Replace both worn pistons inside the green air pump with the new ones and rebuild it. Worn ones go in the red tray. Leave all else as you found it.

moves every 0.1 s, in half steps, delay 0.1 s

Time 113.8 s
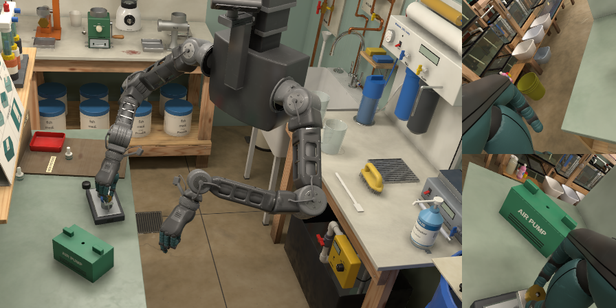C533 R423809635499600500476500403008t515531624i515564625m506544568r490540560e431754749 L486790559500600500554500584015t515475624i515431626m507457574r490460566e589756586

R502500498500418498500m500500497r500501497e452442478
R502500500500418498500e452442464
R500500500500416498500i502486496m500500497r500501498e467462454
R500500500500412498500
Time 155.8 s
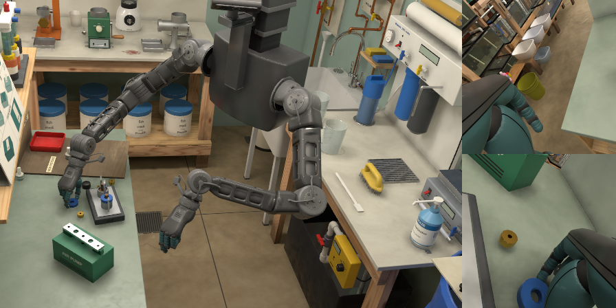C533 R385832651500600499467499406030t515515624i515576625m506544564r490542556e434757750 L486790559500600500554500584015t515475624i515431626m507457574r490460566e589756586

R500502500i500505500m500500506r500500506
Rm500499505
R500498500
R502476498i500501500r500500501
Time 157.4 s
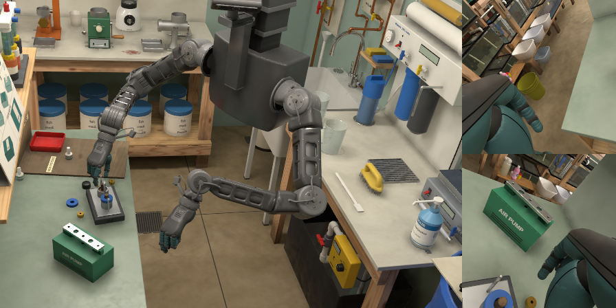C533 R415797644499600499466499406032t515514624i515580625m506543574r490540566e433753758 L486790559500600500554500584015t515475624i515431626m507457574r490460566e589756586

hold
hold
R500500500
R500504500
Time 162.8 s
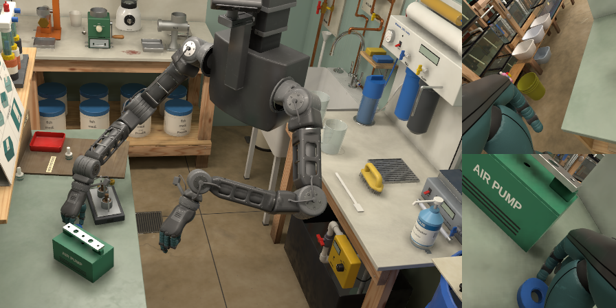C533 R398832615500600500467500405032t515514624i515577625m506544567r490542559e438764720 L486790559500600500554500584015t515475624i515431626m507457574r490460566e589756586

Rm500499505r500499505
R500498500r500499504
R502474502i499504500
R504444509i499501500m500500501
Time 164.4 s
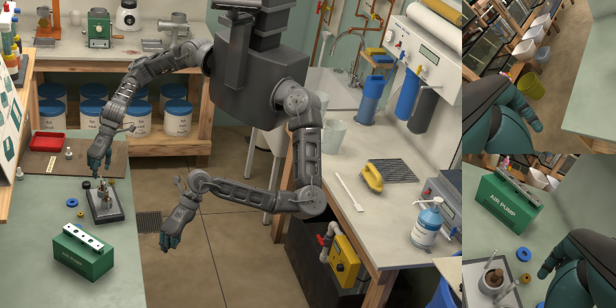C533 R412797657500600500458501409033t515514624i515580626m506544574r490540566e433743770 L486790559500600500554500584015t515475624i515431626m507457574r490460566e589756586

hold
hold
R500520498t500506500i500494500
R502542498t500512500i500488500
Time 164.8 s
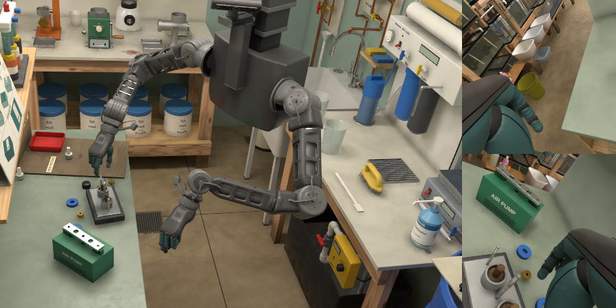C533 R413797658500600500458500409033t515514624i515580626m506544574r490540566e433742771 L486790559500600500554500584015t515475624i515431626m507457574r490460566e589756586

R502560498i500488500
R502568500t500504500i500495499
R500560500t500502500i500497499
R500544500t500502499i500495499
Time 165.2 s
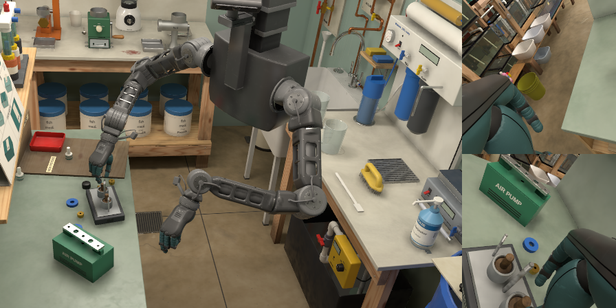C533 R413808658500600500458500409017t515524624i515568626m506544574r490540566e436747770 L486790559500600500554500584015t515475624i515431626m507457574r490460566e589756586

R500522500t501507498i501491498m500500498r500500498
Rt500502500i500499500m500499500r500499500
Rt500506499i500497499m500500499r500500499
Rt499498501i499505501m500500501r500500501
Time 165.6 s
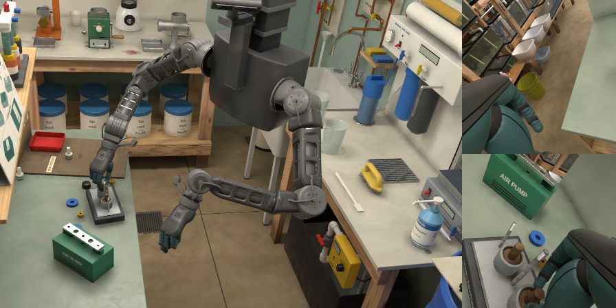C533 R413814658500600500458500409010t515528624i516563624m506543574r490540565e438750769 L486790559500600500554500584015t515475624i515431626m507457574r490460566e589756586

Rt500502501i500499501
Rt500502501
Rt500504500i500497500
Rt500505500i500495500
Rt500505500
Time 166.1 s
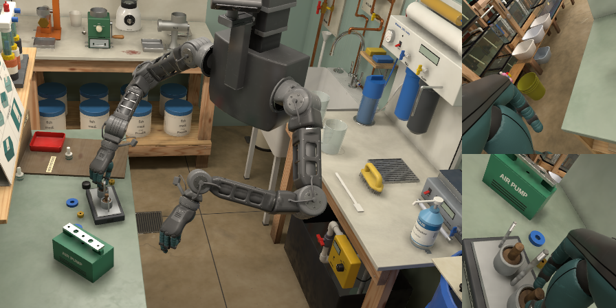C533 R413814658500600500458500409006t515532624i516562625m506544574r490540566e438750769 L486790559500600500554500584015t515475624i515431626m507457574r490460566e589756586

Rt500504500i500496500
Rt500501499i500498499
Rt500505498i501494498m500500499r500500499
Rt501509497i502491497m500500497r500500497
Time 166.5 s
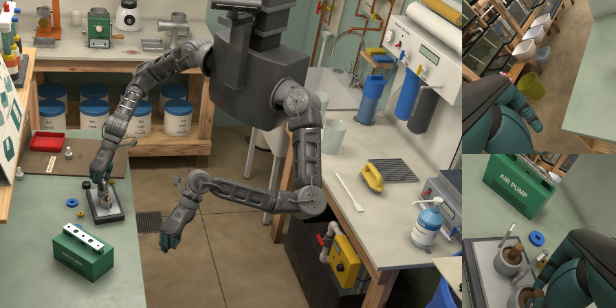C533 R413814658500600500458500409003t515534624i516560625m506544574r490540566e438750769 L486790559500600500554500584015t515475624i515431626m507457574r490460566e589756586

hold
Rm500500497r500500497
R500498500m500500497r500500497
R500490500m500500497
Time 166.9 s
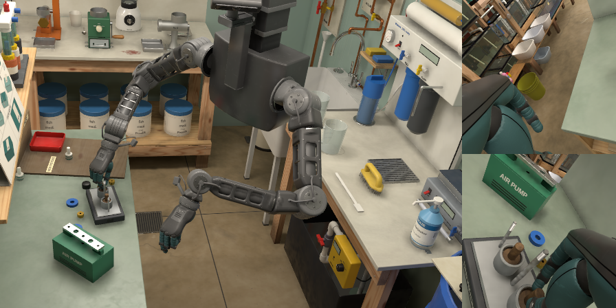C533 R413814658500600500458500409002t515535624i516559625m507544571r490540562e438750769 L486790559500600500554500584015t515475624i515431626m507457574r490460566e589756586

R500464500m500500497r500500497
R498436500
R498424500m500500497r500501497
R495428505500502500500
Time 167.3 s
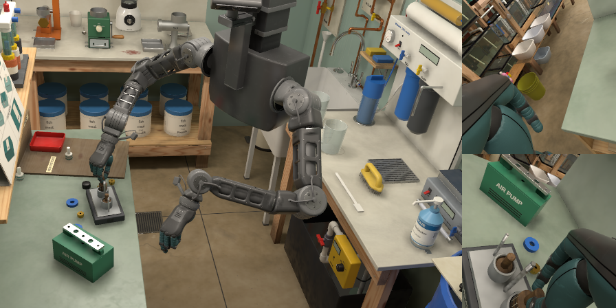C533 R413804658500600500458500409002t515535624i517559625m507544567r490540559e436747770 L486790559500600500554500584015t515475624i515431626m507457574r490460566e589756586

R480444527500506500500
R460462553500512498500m500500497r500501498
R446480573500516498500
R443494578500516500500
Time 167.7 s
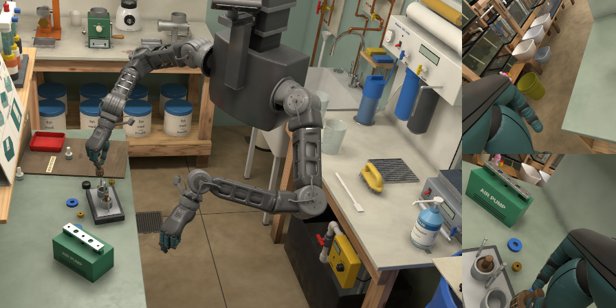C533 R407794666501600500452500412002t515535624i517559625m507544564r490542557e432736775 L486790559500600500554500584015t515475624i515431626m507457574r490460566e589756586

R452500564500514500500e480390527
R464500546500510500500e487424512
R472500535500508500500e512482519
R474502537500508500500e535528528
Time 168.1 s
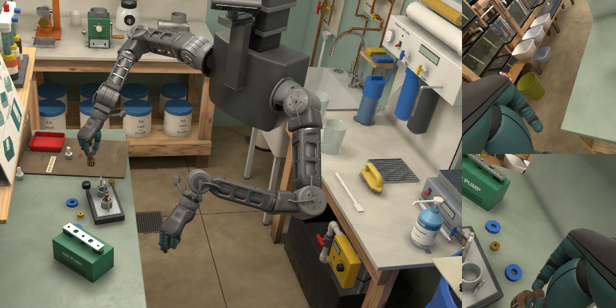C533 R397793678500600500444500417002t515535624i517559625m507544563r490542556e429715782 L486790559500600500554500584015t515475624i515431626m507457574r490460566e589756586

R463504552502512500500e548544534
R447504571502514500500e554540536
R438510583500516500500t502509498m500501500r500501500e552530533
R437518587500518500500e544520525
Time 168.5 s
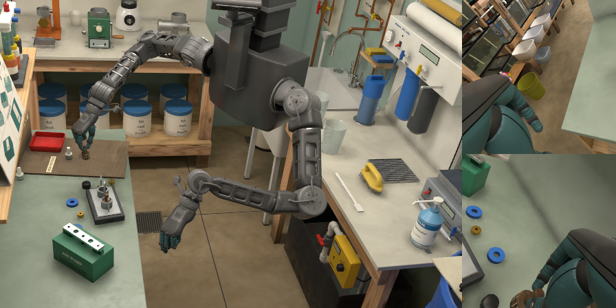C533 R388794691501600500437500422002t515535624i517559625m507544563r490542556e438722789 L486790559500600500554500584015t515475624i515431626m507457574r490460566e589756586

R438522583500520500500e533514519
R436520581502518502500e531526510
R436520583502518502500e531534506
R438522581500518500500
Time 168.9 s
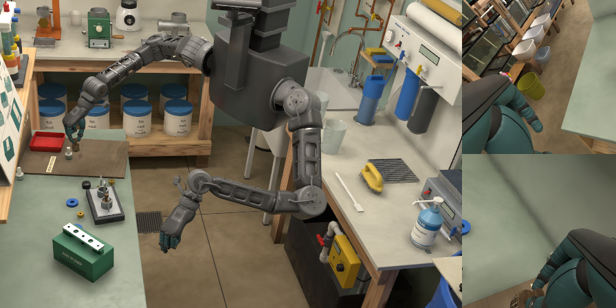C533 R374799709500600500427500432002t516535624i517559625m507545563r490543556e446727793 L486790559500600500554500584015t515475624i515431626m507457574r490460566e589756586

R438522583500518500500
R438520583502518500500
R438520583502518502500
R438520581500518502500
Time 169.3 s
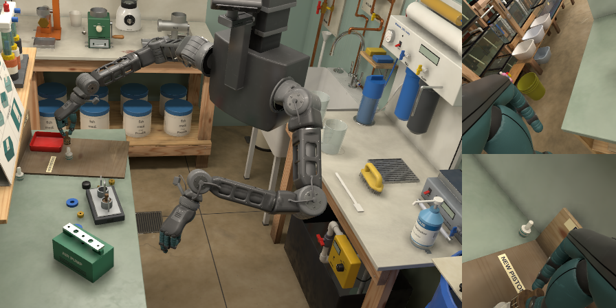C533 R361804727501600500418501442002t516535624i517559625m507545563r490543556e449730793 L486790559500600500554500584015t515475624i515431626m507457574r490460566e589756586

R438522583500518500500e484496490
R438520583502518500500e476494487
R444516572502516502500e478498487
R457514559500514502500
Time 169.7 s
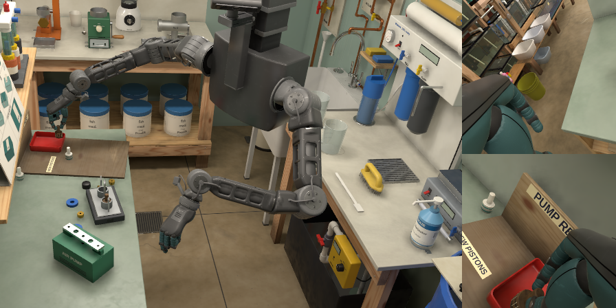C533 R347808744501600500411500454002t516535624i517559625m507545563r490543556e446730791 L486790559500600500554500584015t515475624i515431626m507457574r490460566e589756586

R472510537500508500500
hold
R498500502
hold
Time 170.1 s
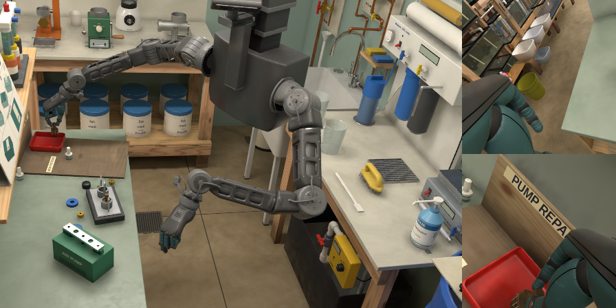C533 R342810750501600499409500458002t516535624i517559625m507545563r490543556e443730789 L486790559500600500554500584015t515475624i515431626m507457574r490460566e589756586

hold
R502512502
R503532507
R503542507
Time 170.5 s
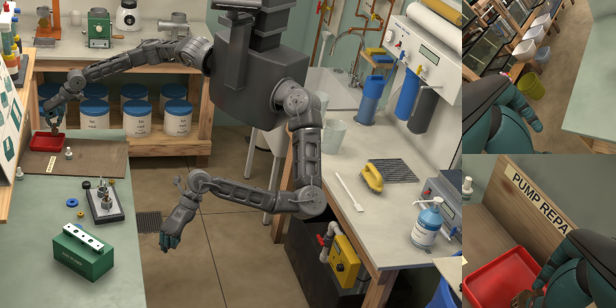C533 R342812751500600500409500458002t516535624i517559625m507545563r490543556e443730789 L486790559500600500554500584015t515475624i515431626m507457574r490460566e589756586

R502538502t502508497
R500528502
R500518502
R500508500
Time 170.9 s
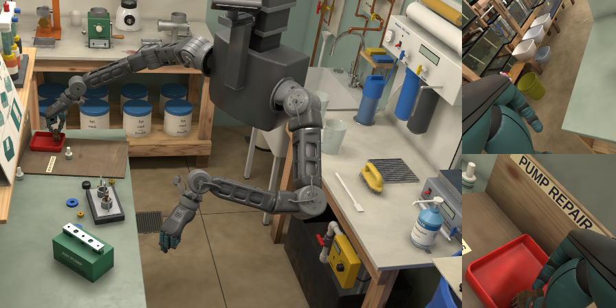C533 R343819752501600500409500458002t516535624i517559625m507545563r490543556e443734787 L486790559500600500554500584015t515475624i515431626m507457574r490460566e589756586

hold
R500500500
hold
Ri500493498
R500502500t501504499i500496499
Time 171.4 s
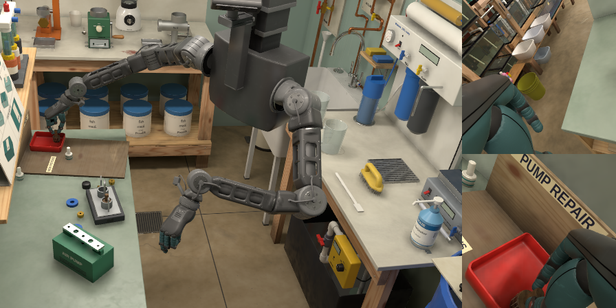C533 R343820752500600500409500458002t516535624i517559625m507545563r490543556e442735786 L486790559500600500554500584015t515475624i515431626m507457574r490460566e589756586

R500504500t500499500i501500500
R500504500t500497500i501502500
Rt500496500i500504500
R500486498500502500500
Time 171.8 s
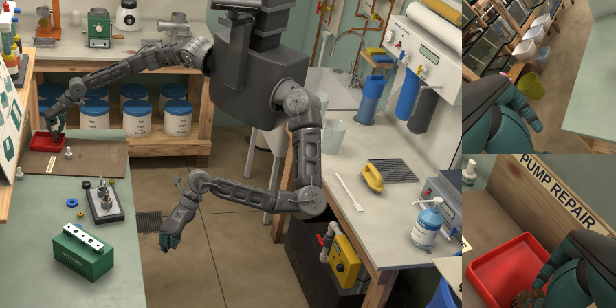C533 R343820752500600500409500458005t516533624i517561625m507545563r490543556e442735786 L486790559500600500554500584015t515475624i515431626m507457574r490460566e589756586

R499458496500504502500t500498500m500499502r500499502
R493452474495516503500t499498500i499502500m500499506r500499505e508488512
R487470442489536504500m500499507r500499505e508524491
R485490415483552505500m500500504r500499505e506556471
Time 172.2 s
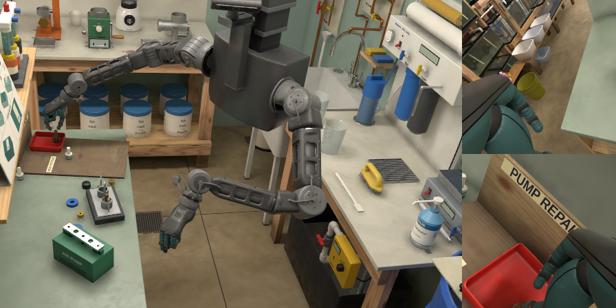C533 R342813748499600497406498466009t516530624i516564626m507544567r490542559e443733788 L486790559500600500554500584015t515475624i515431626m507457574r490460566e589756586

R481500406480558506500m500500502r500499505e506578450
R477502403482560509500m500500502r500499504e506592430
R478502401482562509500m499501503r500499503e502592413
R479502402482562509500m499500502
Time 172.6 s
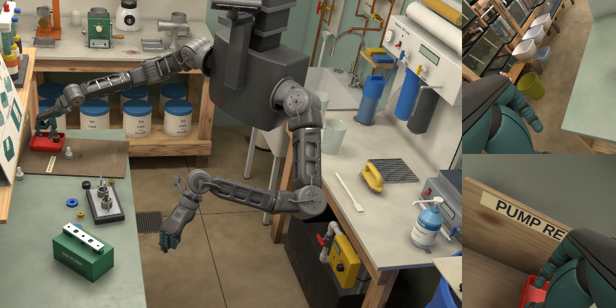C533 R338813727491599486401493509010t516529624i516565626m507543571r490541565e445748778 L486790559500600500554500584015t515475624i515431626m507457574r490460566e589756586

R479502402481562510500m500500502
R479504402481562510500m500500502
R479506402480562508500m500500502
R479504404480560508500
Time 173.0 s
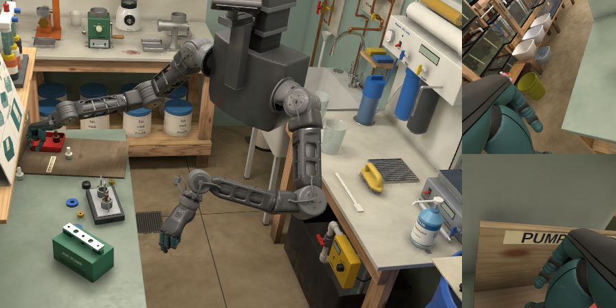C533 R333814705477595478416492553010t516529624i516565626m506544573r490540566e444764754 L486790559500600500554500584015t515475624i515431626m507457574r490460566e589756586

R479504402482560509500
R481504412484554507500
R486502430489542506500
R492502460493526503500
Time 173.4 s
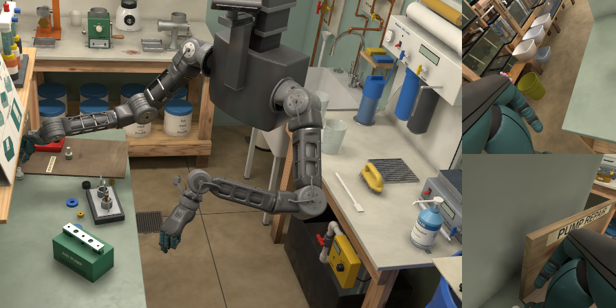C533 R329814685464591478445498583010t516529624i516565626m506544574r490540566e439766725 L486790558500600499554500584015t515475624i515431626m507457574r490460566e589756586

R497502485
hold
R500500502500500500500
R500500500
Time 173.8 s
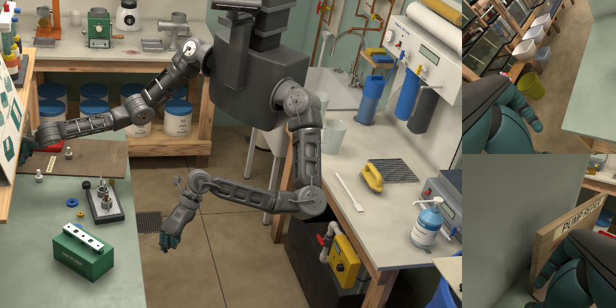C533 R328814682462590479452499587010t516529624i516565626m506544574r490540566e437763717 L486790559500600500554500584015t515475624i515431626m507457574r490460566e589756586

hold
hold
R523498499513476488500e508510530
R546498495525450477500e515518554
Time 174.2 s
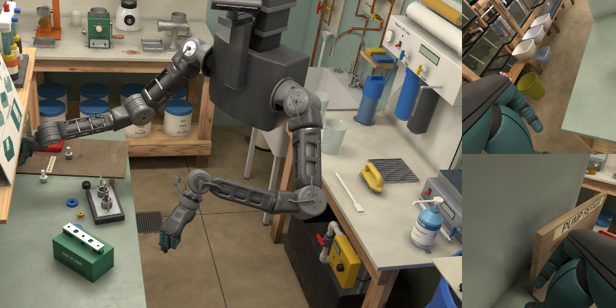C533 R328814682462590479452499588010t516529624i516565626m506544574r490540566e437763717 L486790559500600500554500584015t515475624i515431626m507457574r490460566e589756586

R560500496530436472500
R560498494531434470500
R555498493530438472500
R546500493528446475500
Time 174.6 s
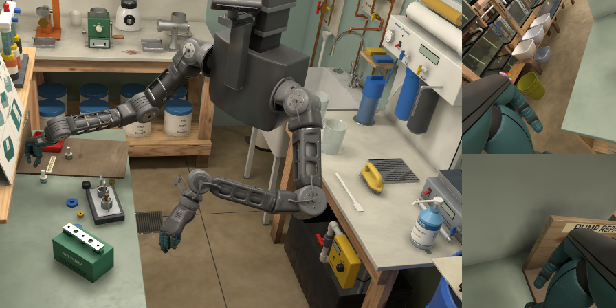C533 R342814681490599491416496554010t516529624i516565626m506544574r490540566e440766728 L486790559500600500554500584015t515475624i515431626m507457574r490460566e589756586

R529500496516466483500
hold
hold
hold
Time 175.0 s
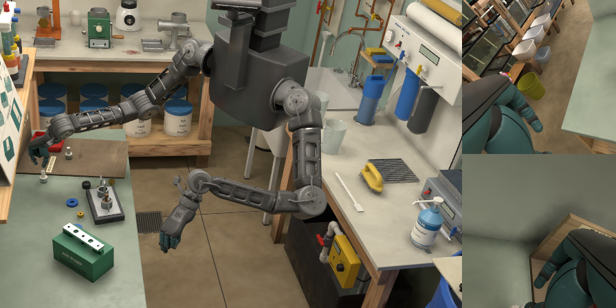C533 R347814681500600500407500536010t516529624i516565626m506544574r490540566e440766733 L486790559500600500554500584015t515475624i515431626m507457574r490460566e589756586

R508520500
R516538499
R516546499502500500500
R508538502
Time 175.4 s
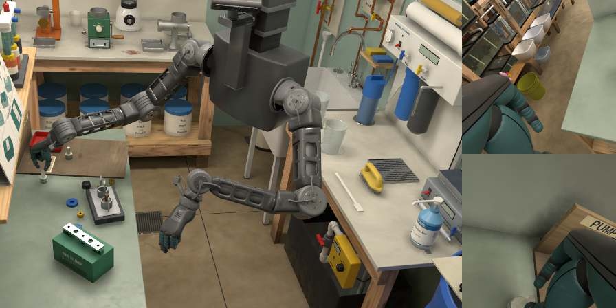C533 R350819681500600499407500536010t516529624i516565626m506544574r490540566e442767733 L486790559500600500554500584015t515475624i515431626m507457574r490460566e589756586

R502522502
hold
hold
hold
R498500498t499504500i500495500
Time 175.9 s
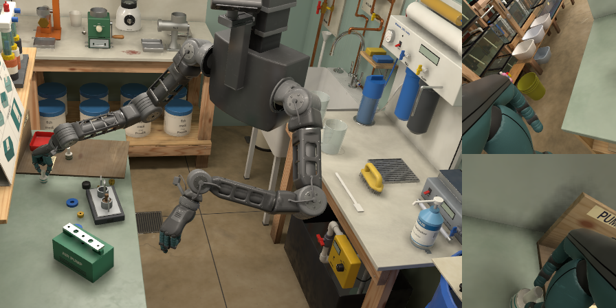C533 R350823681500600500407500536010t516529624i516565626m506544574r490540566e443768733 L486790559500600500554500584015t515475624i515431626m507457574r490460566e589756586

R499500496
Ri500494500
Rt500503500i500494500
Rt500503500i500494500
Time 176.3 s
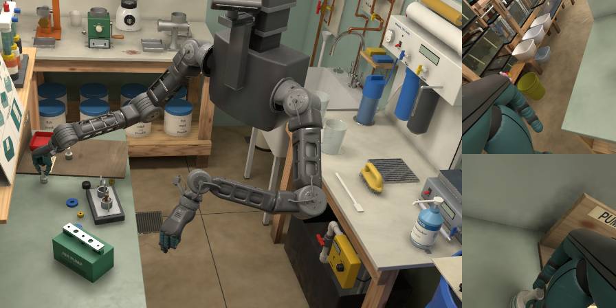C533 R350823680500600500407500536004t515533624i516560626m506544574r490540566e443768732 L486790559500600500554500584015t515475624i515431626m507457574r490460566e589756586

Rt500501500i500497499
R500498500t501506498i501493497m500500499r500500499
R502492498t501509497i501491496m500500497r500500497
R516474493500496500500
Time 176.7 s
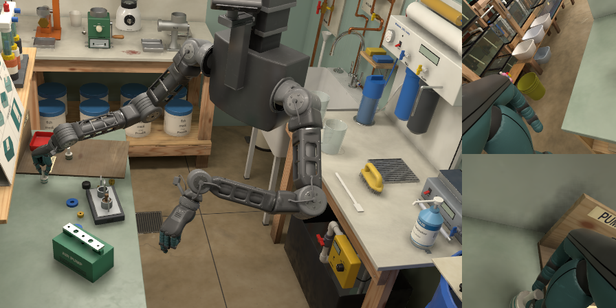C533 R350823680500600500407500536003t515533624i516557625m506544574r490540565e443768732 L486790559500600500554500584015t515475624i515431626m507457574r490460566e589756586

R535458487500490500500t501510497i501491497m500500497r500500497
R564454477500482500500m500500497r500500497e522510539
R586456469500476498500m500500497e530512545
R597460465500474498500m500500497r500500497e532512541
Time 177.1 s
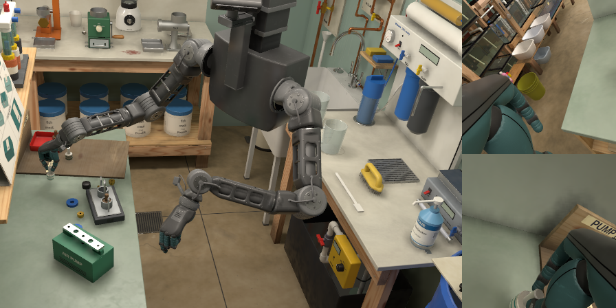C533 R360814677499600500404499527002t515533624i516558625m506544570r490540561e446769737 L486790559500600500554500584015t515475624i515431626m507457574r490460566e589756586

R599460463500474498500e531510537
R598458463500474500500m500500497r500501497
R598458463498472500500
R599460463498472498500
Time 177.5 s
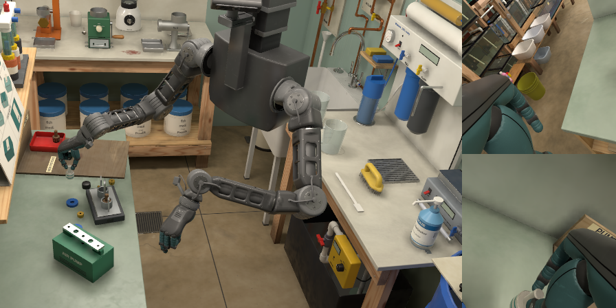C533 R381805669499600500400499507002t515533624i516558625m506544567r490541558e452772746 L486790559500600500554500584015t515475624i515431626m507457574r490460566e589756586

R599460465500474498500m500500497r500501499
R598458463500474498500e510502510
R593464464500474498500
R577492471500478498500m500501499r499501499
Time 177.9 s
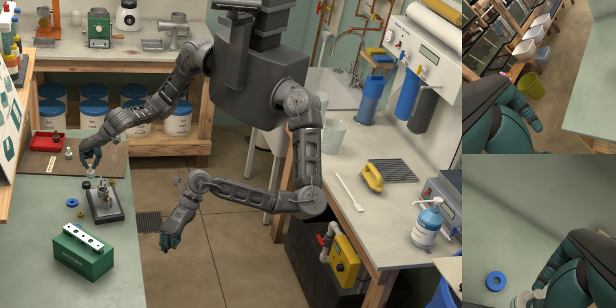C533 R403796662500600500401500487002t515533624i516558625m506544564r490542557e456773749 L486790559500600500554500584015t515475624i515431626m507457574r490460566e589756586

R557524479500484498500
R531548490500490500500
R509556498
R502538500
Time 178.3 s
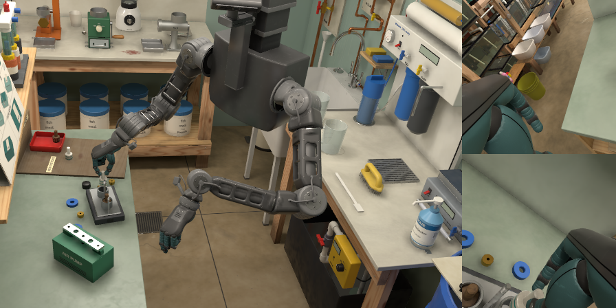C533 R413802659500600500403500477003t515533624i516558625m506545563r489543556e460774751 L486790559500600500554500584015t515475624i515431626m507457574r490460566e589756586

hold
R498500500
hold
hold
hold
